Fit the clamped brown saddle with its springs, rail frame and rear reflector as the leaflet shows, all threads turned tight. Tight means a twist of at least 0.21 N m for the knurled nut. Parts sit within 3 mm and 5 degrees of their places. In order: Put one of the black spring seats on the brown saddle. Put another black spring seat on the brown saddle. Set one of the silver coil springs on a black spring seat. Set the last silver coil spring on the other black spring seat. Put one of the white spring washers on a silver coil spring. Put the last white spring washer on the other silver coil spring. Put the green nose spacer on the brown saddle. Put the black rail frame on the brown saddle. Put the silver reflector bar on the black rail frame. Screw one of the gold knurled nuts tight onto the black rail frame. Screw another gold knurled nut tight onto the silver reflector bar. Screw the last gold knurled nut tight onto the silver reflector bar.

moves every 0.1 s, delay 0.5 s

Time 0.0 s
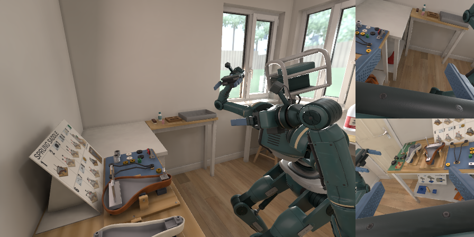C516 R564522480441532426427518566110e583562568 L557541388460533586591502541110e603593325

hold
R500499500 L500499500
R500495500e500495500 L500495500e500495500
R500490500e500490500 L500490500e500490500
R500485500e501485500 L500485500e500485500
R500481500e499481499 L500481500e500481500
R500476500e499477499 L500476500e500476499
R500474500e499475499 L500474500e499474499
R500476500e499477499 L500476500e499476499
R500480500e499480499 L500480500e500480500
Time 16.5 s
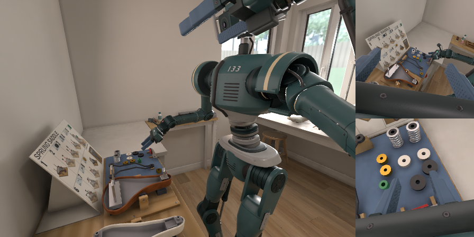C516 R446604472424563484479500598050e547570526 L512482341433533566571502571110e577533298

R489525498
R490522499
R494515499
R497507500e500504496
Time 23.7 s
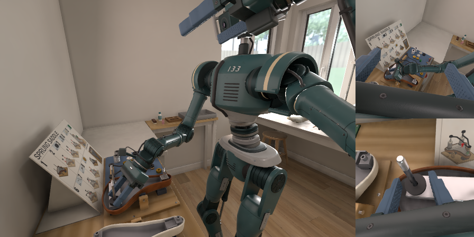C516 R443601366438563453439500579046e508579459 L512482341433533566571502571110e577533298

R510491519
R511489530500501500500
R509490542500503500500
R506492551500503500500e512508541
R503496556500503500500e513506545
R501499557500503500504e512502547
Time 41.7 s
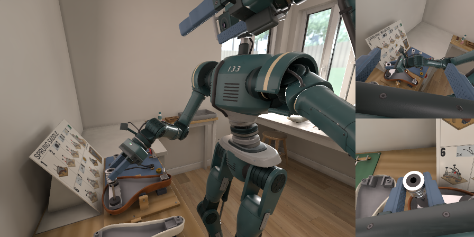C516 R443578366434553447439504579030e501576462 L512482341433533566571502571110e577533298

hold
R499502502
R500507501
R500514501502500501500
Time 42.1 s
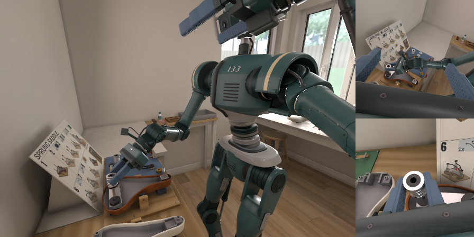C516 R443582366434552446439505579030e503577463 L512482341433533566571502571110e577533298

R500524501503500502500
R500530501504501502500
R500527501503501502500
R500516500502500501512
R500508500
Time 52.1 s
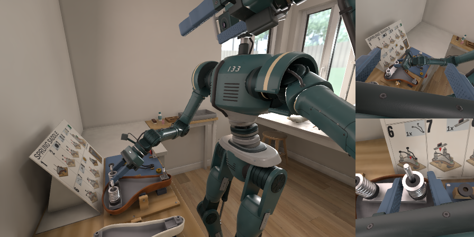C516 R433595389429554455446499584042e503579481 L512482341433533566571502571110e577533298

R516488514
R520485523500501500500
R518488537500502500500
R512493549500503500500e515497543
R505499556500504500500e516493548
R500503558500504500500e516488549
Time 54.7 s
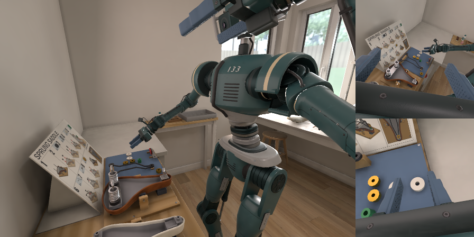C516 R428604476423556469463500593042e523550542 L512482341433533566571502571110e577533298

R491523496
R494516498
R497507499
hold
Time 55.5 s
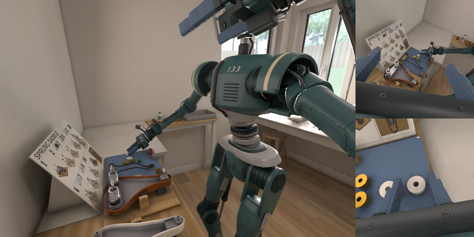C516 R424615473423556470463500593042e521558536 L512482341433533566571502571110e577533298

hold
hold
hold
R502496498e503501499
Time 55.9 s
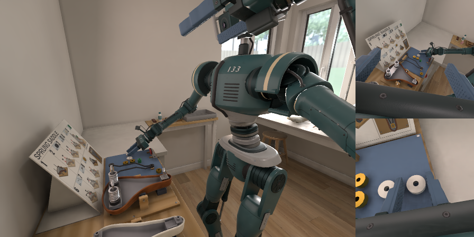C516 R424615473423556469463500593033e521559535 L512482341433533566571502571110e577533298

R504492493
R507487483499499500500
R509484473500498500500
R511481461500497500500
R512480453500496500500e492512487
R512480450500495500500e491516482
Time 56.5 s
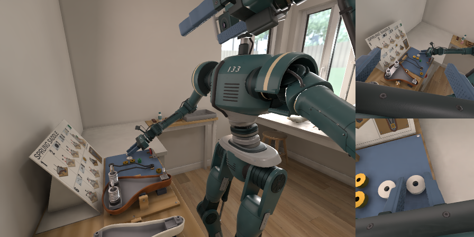C516 R424615473423556470463500593031e521559535 L512482341433533566571502571110e577533298

R512481449500495499500
R511481449500496499500
R511482448499496500500
R511483448499496500500e489520467
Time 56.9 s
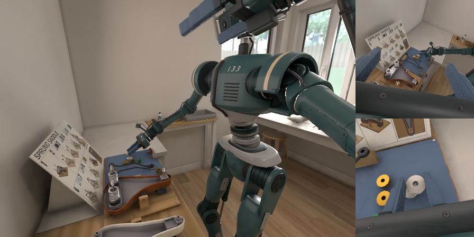C516 R428608463423555468461500592031e520560534 L512482341433533566571502571110e577533298

R512483448500496500500e489520463
R512483448500496500500e487518460
R511483447500495500500e486515459
R511484448500495500500e487512457
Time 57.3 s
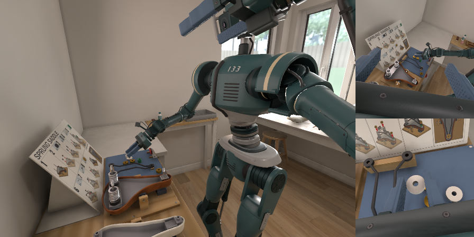C516 R433600442426556463455500590031e516567525 L512482341433533566571502571110e577533298

R511483448500496500500
R511483447500496500500
R511484447500496500500
R511485449499496499500e491501454
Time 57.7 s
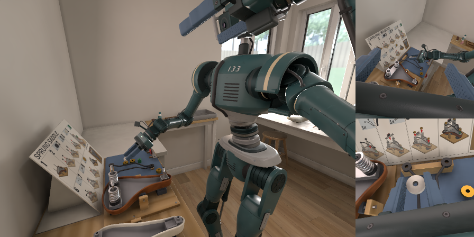C516 R439592421428556459451500587031e511575510 L512482341433533566571502571110e577533298

R510485452499496499500e493499456
R508487460500496500500e494497464
R507491470
R506493476500498500500
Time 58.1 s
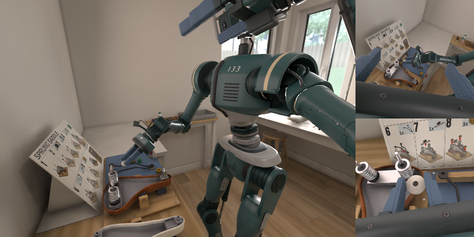C516 R444585399430556455445500584031e506579491 L512482341433533566571502571110e577533298

R504493479499498500500
R503496486
R501499495
hold
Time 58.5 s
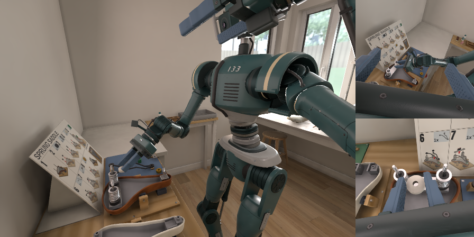C516 R448579380433556451441500581031e503579473 L512482341433533566571502571110e577533298

hold
R496500498499500499500
R492500495498500499500
R487500491496500498500
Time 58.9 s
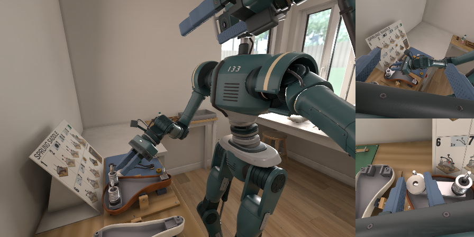C516 R451577371434555449439500579031e502577466 L512482341433533566571502571110e577533298

R484501489495500497500
R486503491495500497500
R491504495
R496506498
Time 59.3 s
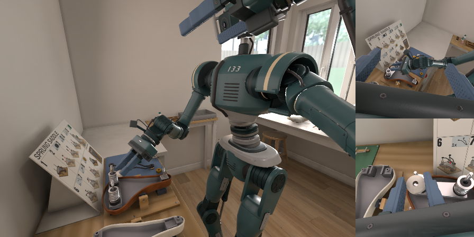C516 R450577370435555449439501579031e502577466 L512482341433533566571502571110e577533298

R499507499
R500510501
R499512502e506504502
R499513502
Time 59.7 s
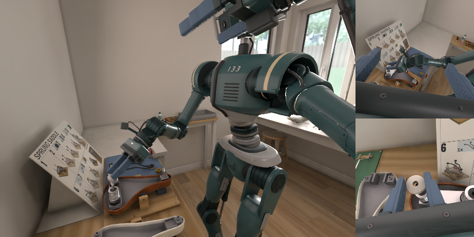C516 R445577367437555446439508579031e500576464 L512482341433533566571502571110e577533298

R499513501
R499509501
hold
hold
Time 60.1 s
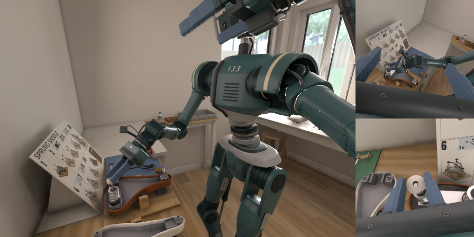C516 R443581366437554445439509579031e500576464 L512482341433533566571502571110e577533298

hold
R499502501501500501500
R499503501503500502500
R500504500505501503500
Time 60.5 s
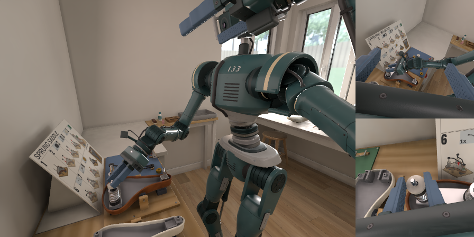C516 R443585366437554445439509579031e502577464 L512482341433533566571502571110e578533298

R500505500506501504500
R500506500504500503500
R500506500502500502511
R500504500501500501500
hold
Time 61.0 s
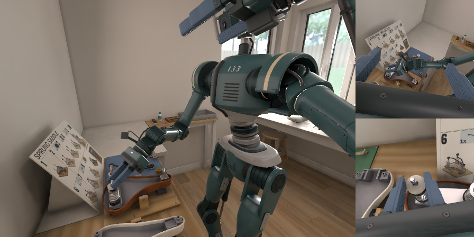C516 R444586366436554446439506579031e502577465 L512482341433533566571502571110e577533298

R500500499
hold
hold
R503497503
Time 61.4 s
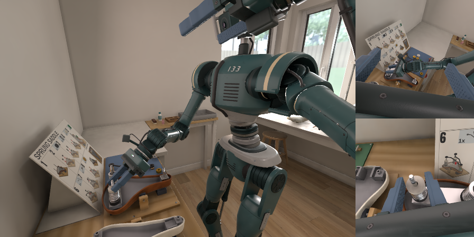C516 R443588366433554450439499580039e502577464 L512482341433533566571502571110e577533298

R507495508
R511493519500501500500
R512493530500502500500
R508496543500503499500e510508534
R504500551500503499497e511506542
R501504555501503500500e511503547
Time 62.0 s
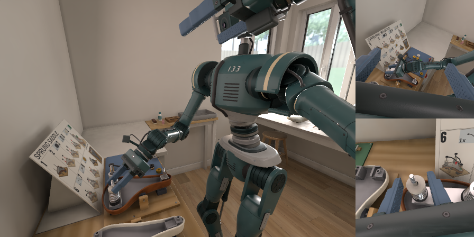C516 R443588366433554449439499579042e502577464 L512482341433533566571502571110e577533298

R498506556501504500500
R495509556500504499500
R493510555500504499500
R492511555500504500500e513489547
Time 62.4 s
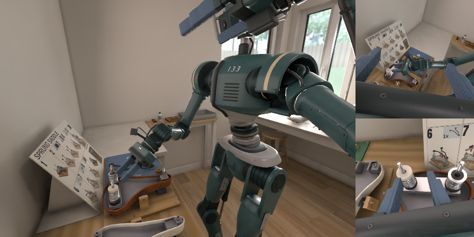C516 R448585378432555451441500581042e505580474 L512482341433532566571502571110e577533298

R491512554500504500500e515487545
R490513554500504500500
R490513554501505500500
R489513554501505500500
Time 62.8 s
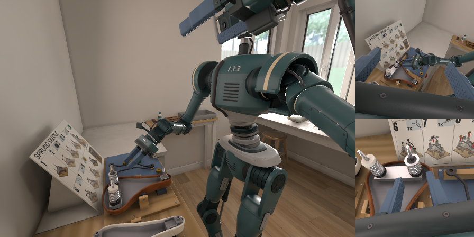C516 R447588401431556454445500583039e508580494 L512482341433532566571502571110e577533298

R489514554500504499500e513476536
R488514553500504499500
R489514550500504500500
R490511541501503500500
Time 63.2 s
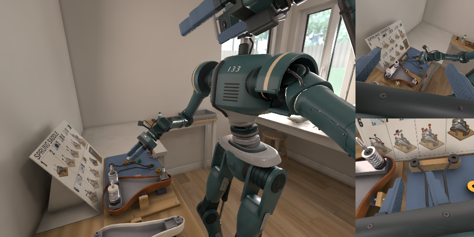C516 R443593424429556458450500586039e513574514 L512482341433532566571502571110e577533298

R493509532501502500500
R494507525500502500500
R495507522500502500500
R496504514
